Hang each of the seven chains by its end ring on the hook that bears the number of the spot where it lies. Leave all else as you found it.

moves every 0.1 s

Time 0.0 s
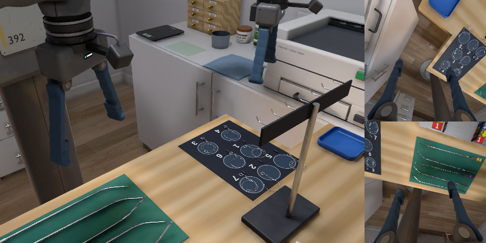C533 R464581361500600500456500410124e402515305 L552587441500600500456500410124e532539520

R500500500500500500460
R500500500500500500460 L501499503500499500500
R500500500500500500460 L503496509500497500500
L506492521500494500500
R500500500500500500460 L510487534500492500500
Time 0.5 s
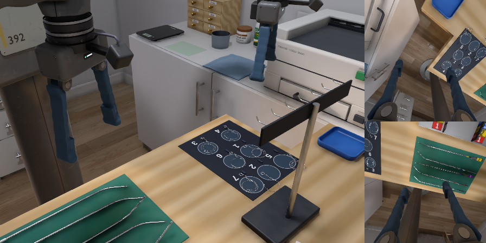C533 R464581361500600500456500410085e402515305 L553586444500600500459500409124e531538522

R500500500500500500460 L513483544500490500500
R500500500500500500460 L515481548500490500500
R500500500500500500460 L514482546500490500500
L512484543500490500500
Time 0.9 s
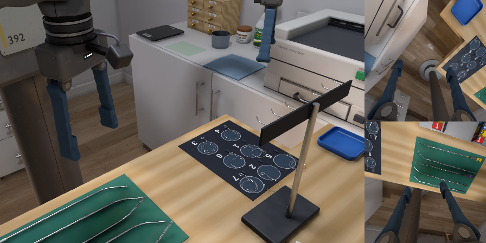C533 R464581361500600500456500410075e402515305 L558580459500600499470500405124e525535534

R500500500500500500460 L510487534501490500500
R500500500500500500460 L507491524501492500500
R500500500500500500465 L504495513501495500500
hold
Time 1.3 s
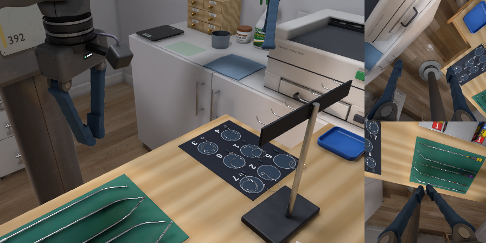C533 R464581361500600500456500410000e402515305 L561576469500600500480500402124e521533540

hold
hold
hold
R500501502
R500502507503502500500e501500500
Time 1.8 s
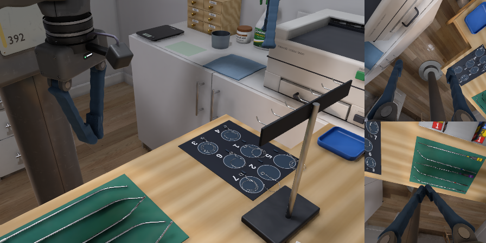C533 R464581361500600500455500410000e402515305 L561576470500600500480500402124e521533540

R500503514506504501500e502501500
R499505522509506501500e502501500
R499506530513508502500e503502501
R498506539516511503500e503503500
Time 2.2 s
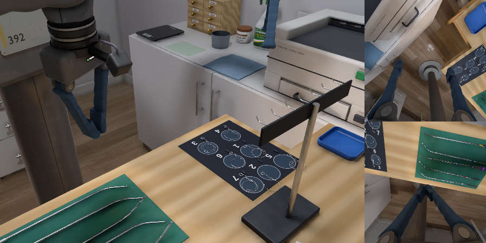C533 R463583370499599512448510415000e403515305 L561576470500600500480500402124e521533540

R498504547520515505500e504504500
R498501555523518507500e504505500
R498496560527522509500e504505500
R500490564529526512500e504506500
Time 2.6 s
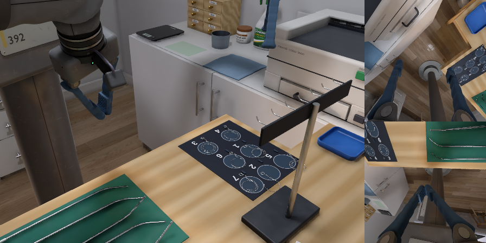C533 R462583389496592539429525434000e405516306 L561576470500600500480500402124e521533540

R504484566531531516500e504507500
R509478567533534520500e505508500
R515471563534538524500e505508500
R522467557535541528500e504509500
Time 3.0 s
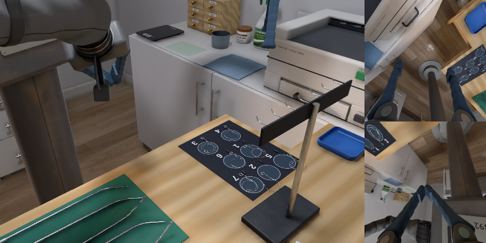C533 R464577409497573568407523472000e407518307 L561576470500600500480500402124e521533540

R530465548535543531500e504509500
R538467538535544535500e504510500
R545470526534544538500e505510500
R550477513532545540500e505511500
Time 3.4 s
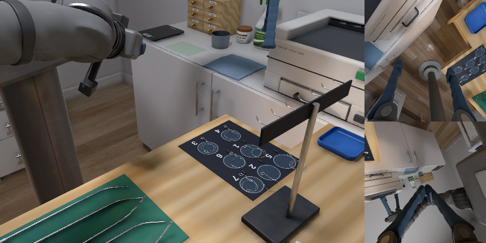C533 R478564425518540590408475530000e410520307 L561576470500600500480500402124e521533540

R553486501530544540500e504510500
R553496492529543540500
R551505484527541539500
R546514478525539538500
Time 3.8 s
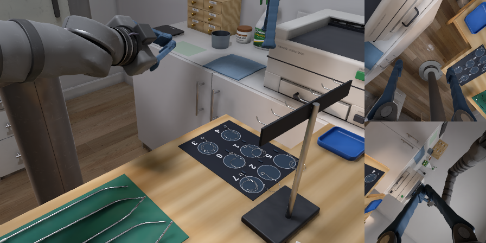C533 R497563423547527584455425549000e412523308 L561576470500600500480500402124e521533540

R539521474522537535500
R532526472519534532500
R525528472516530528500
R519527474513526524500
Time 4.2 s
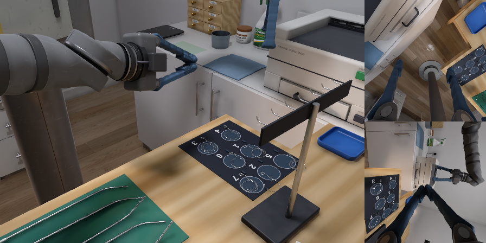C533 R508571413566532568506407537000e413525308 L561576470500600500480500402124e521533540

R513525478510521520500
R508520482507517515500
R505515488504512510500
R502509493502507506500
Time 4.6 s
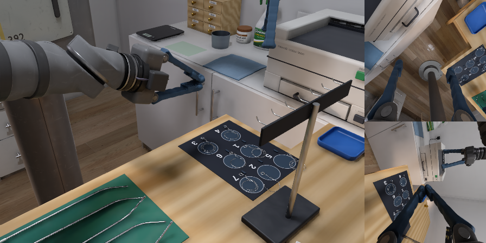C533 R511578408572539558529408526000e414526308 L561576470500600500480500402124e521533540

hold
hold
hold
R501500500
R503500499501502501500
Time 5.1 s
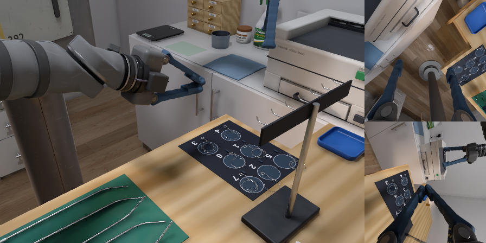C533 R511579407572540557531408525000e414525309 L561576470500600500480500402124e521533540

R509500496503505503500
R516500493505510505500
R524501490508514507500
R530501487511519509500e516506508
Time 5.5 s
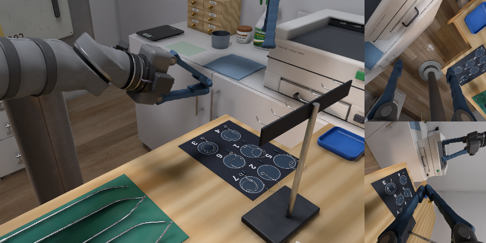C533 R516579405575541552538409517000e417526310 L561576470500600500480500402124e521533540

R536501483514524511500e520506510
R539502480516529512500e523506513
R540502478519532513500e526508516
R539503477522536514500e528510518
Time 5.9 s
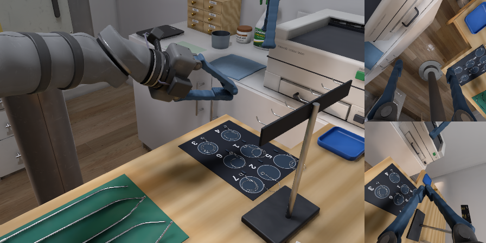C533 R529579399583545534552415486000e424528314 L561576470500600500480500402124e521533540

R537504477524539514500e529511521
R533506478526541514500e531512523
R528507479526542513500e531512525
R521509482527543512500
